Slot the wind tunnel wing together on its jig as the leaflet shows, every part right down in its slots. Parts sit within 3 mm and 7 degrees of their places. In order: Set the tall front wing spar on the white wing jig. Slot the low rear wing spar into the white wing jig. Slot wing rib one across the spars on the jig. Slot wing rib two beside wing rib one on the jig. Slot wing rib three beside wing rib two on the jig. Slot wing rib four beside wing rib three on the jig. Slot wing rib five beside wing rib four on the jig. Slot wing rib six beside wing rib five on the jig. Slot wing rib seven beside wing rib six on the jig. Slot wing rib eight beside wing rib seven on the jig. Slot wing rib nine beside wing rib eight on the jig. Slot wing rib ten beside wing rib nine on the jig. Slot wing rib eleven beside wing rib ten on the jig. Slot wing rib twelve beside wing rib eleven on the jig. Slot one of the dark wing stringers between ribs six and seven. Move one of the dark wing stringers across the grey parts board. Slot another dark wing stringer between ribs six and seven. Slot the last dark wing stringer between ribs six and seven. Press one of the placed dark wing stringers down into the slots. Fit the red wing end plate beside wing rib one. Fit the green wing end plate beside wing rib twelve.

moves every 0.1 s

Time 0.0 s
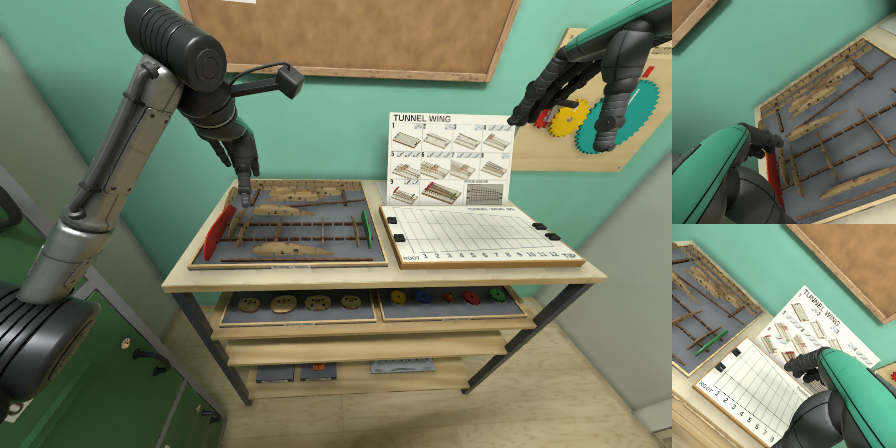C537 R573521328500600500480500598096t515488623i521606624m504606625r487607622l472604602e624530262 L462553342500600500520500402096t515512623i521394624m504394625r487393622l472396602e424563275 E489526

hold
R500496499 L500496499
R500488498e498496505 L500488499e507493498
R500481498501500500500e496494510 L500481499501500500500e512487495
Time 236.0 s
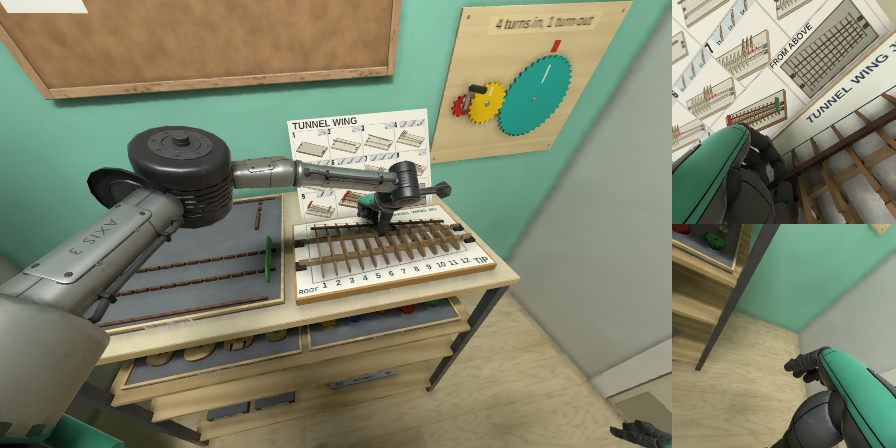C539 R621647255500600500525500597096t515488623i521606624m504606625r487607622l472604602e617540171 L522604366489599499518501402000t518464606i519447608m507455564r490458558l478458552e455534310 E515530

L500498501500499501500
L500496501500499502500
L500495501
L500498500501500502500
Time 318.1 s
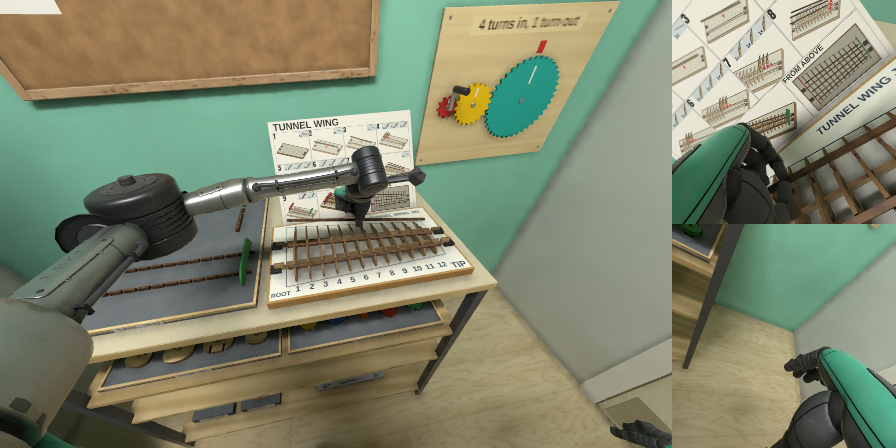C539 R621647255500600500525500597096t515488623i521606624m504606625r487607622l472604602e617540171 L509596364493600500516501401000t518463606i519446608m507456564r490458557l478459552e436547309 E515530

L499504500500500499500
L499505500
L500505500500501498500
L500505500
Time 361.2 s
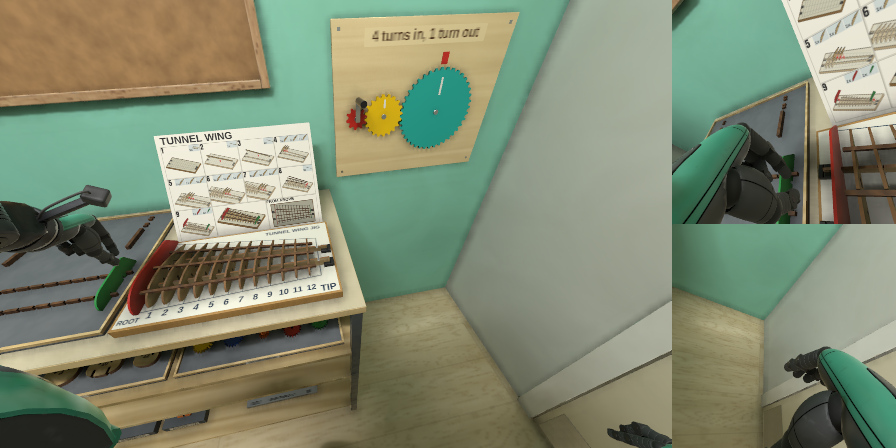C539 R621649256500600500525500597096t515488623i521606624m504606625r487607622l472604602e618541172 L382584327498599511554510417004t515467625i515439625m507456574r490460566l478461559e389498228 E515530

L494500501500519500500e500502492
L494500501500520500500e500501494
L494499500500520500500e500501496
L493499500500520501500e495509494
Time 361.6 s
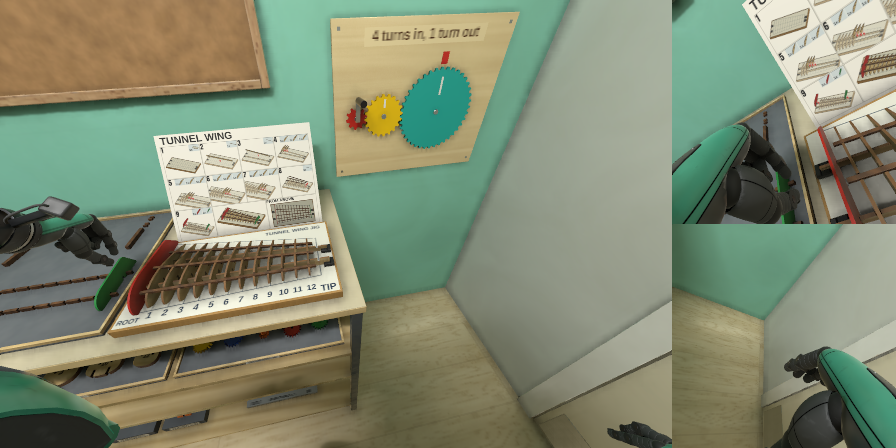C539 R621649256500600500525500597096t515488623i521606624m504606625r487607622l472604602e618541172 L380585328501599511533510406004t515467625i515439625m507456574r490460566l478461559e389499225 E515530

L492499501501520501500e487525488
L493500501500520501500e480540484
L494500501500520501500
L495499501500521501500
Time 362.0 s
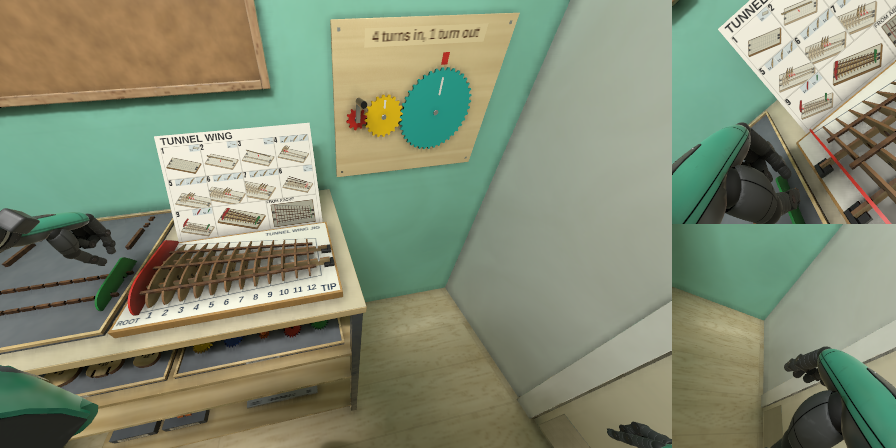C539 R621649256500600500525500597096t515488623i521606624m504606625r487607622l472604602e618542172 L376584328504599511502511401004t515467625i515439625m507456574r490460566l478461559e382513220 E515530

L495500501500521500500
L495500502500521500500
L494500501500520501500
L494499501500520501500
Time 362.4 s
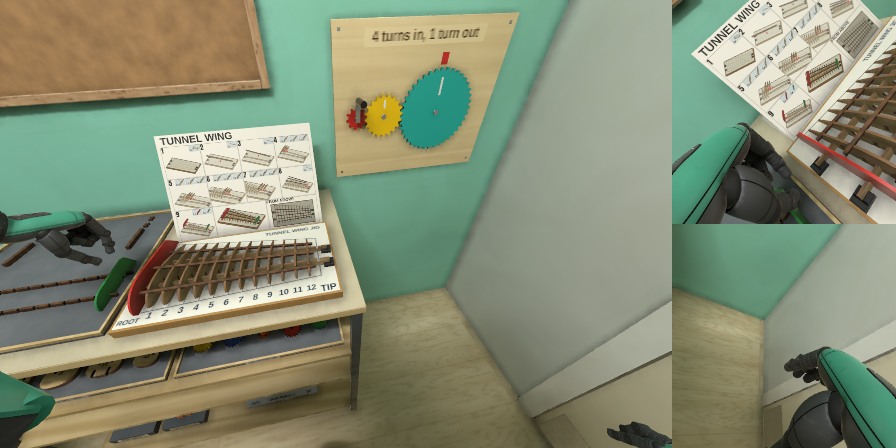C539 R621649256500600500525500597096t515488623i521606624m504606625r487607622l472604602e618542172 L375584328506599510477511403004t515467625i515439625m507456574r490460566l478461559e378526220 E515530

L493499501500520501500
L493500501501520501500
L494501501500520500500
L494500501500520500500
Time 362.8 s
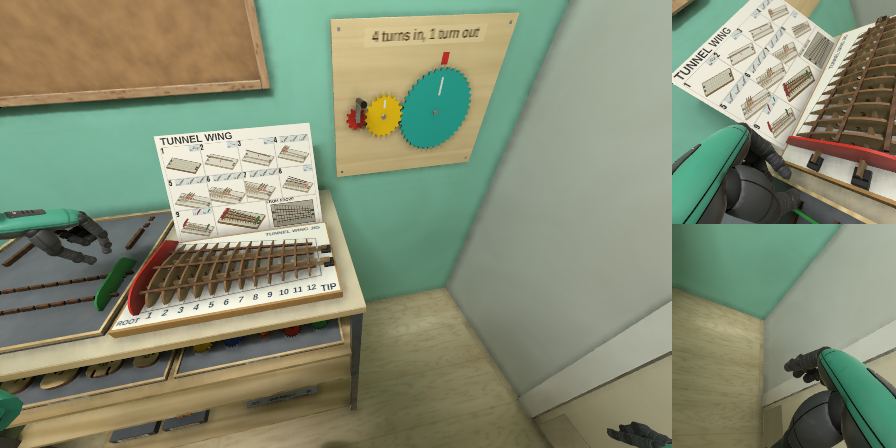C539 R621649256500600500525500597096t515488623i521606624m504606625r487607622l472604602e618542172 L372584329509599508447511416004t515467625i515439625m507456574r490460566l478461559e376533226 E515530

L494500501500520501500
L494501501500519501500
L494501501500519500500
L494502501500520500500
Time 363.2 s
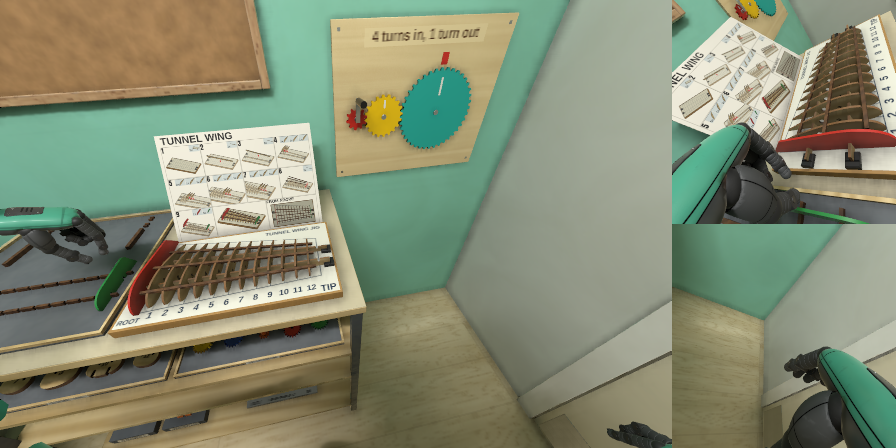C539 R621649256500600500525500597096t515488623i521606624m504606625r487607622l472604602e618542172 L369585329510599506426511434004t515467625i515439625m507456574r490460566l478461559e375536235 E515530

L494502501500520500500
L494504501500520501500
L494505501500520501500
L494508501500519501500
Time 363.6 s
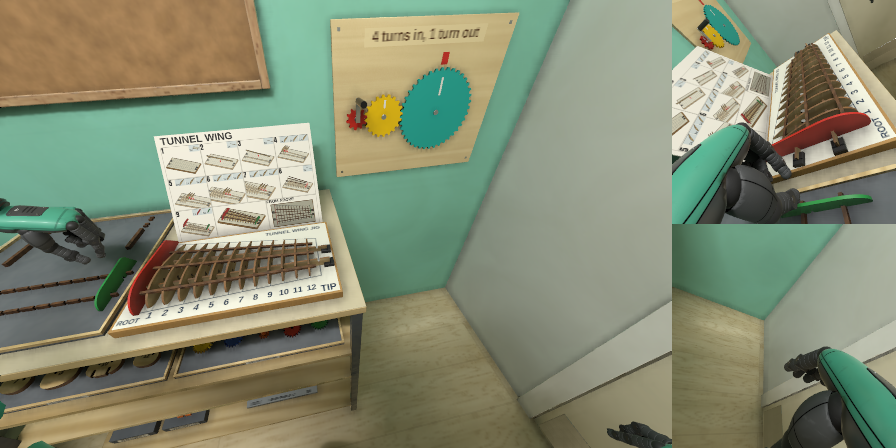C539 R621649256500600500525500597096t515488623i521606624m504606625r487607622l472604602e618542172 L367587329511599503410511458004t515467625i515439625m507456574r490460566l478461559e375538246 E515530

L495513501500518500500
L496518501500514500500
L498522501
L499519500500502501500
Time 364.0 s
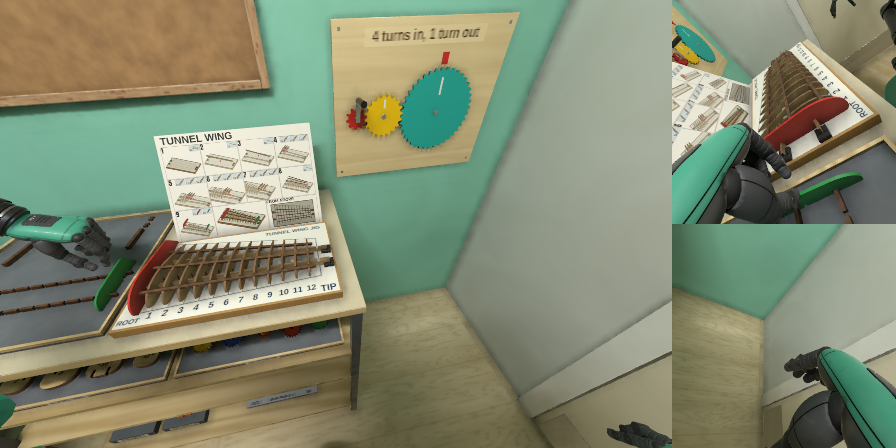C539 R621649256500600500525500597096t515488623i521606624m504606625r487607622l472604602e618542172 L365594329511599502404511473004t515467625i515439625m507456574r490460566l478461559e377540255 E515530

hold
L500502500
hold
hold
L500504503500501500500
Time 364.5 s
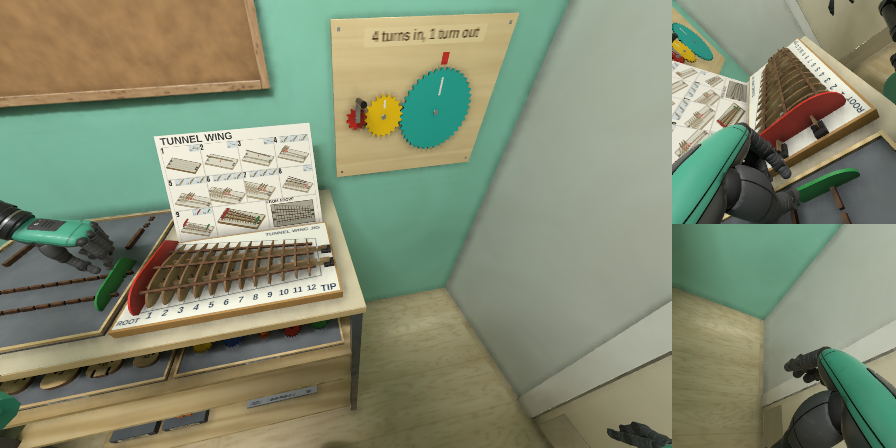C539 R621649256500600500525500597096t515488623i521606624m504606625r487607622l472604602e618542172 L365596329511599502404511473004t515467625i515439625m507456574r490460566l478461559e377540256 E515530

L500509505501502500500
L500513504
L499514501
L500511500
